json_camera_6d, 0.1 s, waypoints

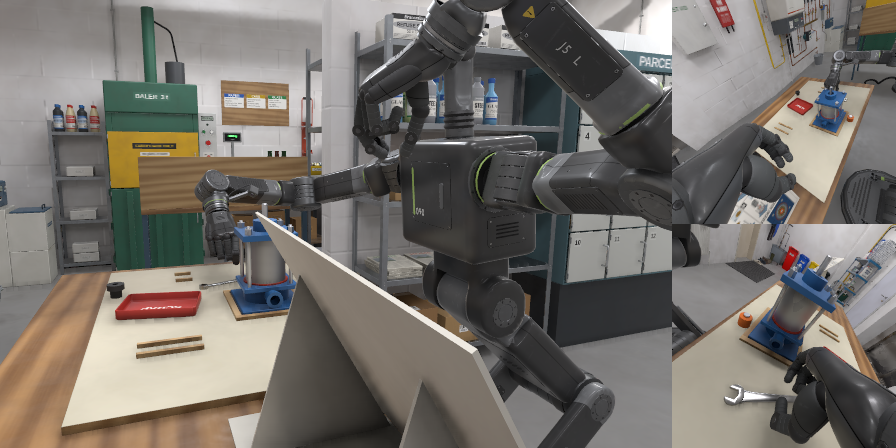R -248 102 1166, 15 98 14, 31 9 -95, 11, tips 17 28 106, 18 66 108, 6 43 75, -10 40 66, -22 39 59. L 76 -100 619, 8 86 51, 97 4 -23, 14, tips 15 -32 125, 24 -62 125, 6 -61 125, -10 -40 66, -21 -39 59. Base. Camera 343, 1 -99 -16
{"right": {"position": [-0.248, 0.102, 1.166], "rotation": [0.939, -0.184, 0.291, 0.311, 0.086, -0.947], "gripper": 0.011, "thumb": [0.017, 0.028, 0.106], "index": [0.018, 0.066, 0.108], "middle": [0.006, 0.043, 0.075], "ring": [-0.010, 0.040, 0.066], "little": [-0.022, 0.039, 0.059]}, "left": {"position": [0.076, -0.100, 0.619], "rotation": [0.222, -0.514, 0.828, 0.972, 0.044, -0.233], "gripper": 0.014, "thumb": [0.015, -0.032, 0.125], "index": [0.024, -0.062, 0.125], "middle": [0.006, -0.061, 0.125], "ring": [-0.010, -0.040, 0.066], "little": [-0.021, -0.039, 0.059]}, "base": [0.000, 0.000, 0.000]}

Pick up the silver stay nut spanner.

{"right": {"position": [-0.249, 0.103, 1.163], "rotation": [0.906, -0.166, 0.389, 0.403, 0.066, -0.913], "gripper": 0.011, "thumb": [0.017, 0.028, 0.106], "index": [0.017, 0.066, 0.108], "middle": [0.007, 0.043, 0.074], "ring": [-0.010, 0.041, 0.065], "little": [-0.021, 0.039, 0.059]}, "left": {"position": [0.076, -0.100, 0.619], "rotation": [0.222, -0.514, 0.829, 0.971, 0.045, -0.233], "gripper": 0.015, "thumb": [0.015, -0.032, 0.125], "index": [0.024, -0.062, 0.125], "middle": [0.006, -0.062, 0.125], "ring": [-0.010, -0.040, 0.066], "little": [-0.021, -0.039, 0.059]}, "base": [0.000, 0.000, 0.000]}
